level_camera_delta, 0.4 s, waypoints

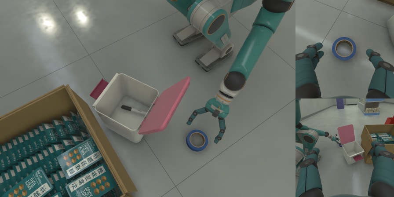R -227 408 653, 60 31 -74, -78 1 -63, 126, tips 0 -75 146, 12 74 147, -12 74 147. L 221 829 274, -38 75 -54, -82 0 57, 110, tips 0 64 145, 12 -63 147, -12 -63 147. Camera 912, -1 89 45, 100 1 0

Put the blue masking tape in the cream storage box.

L493526489500500500493t500493501i500503500m500503501
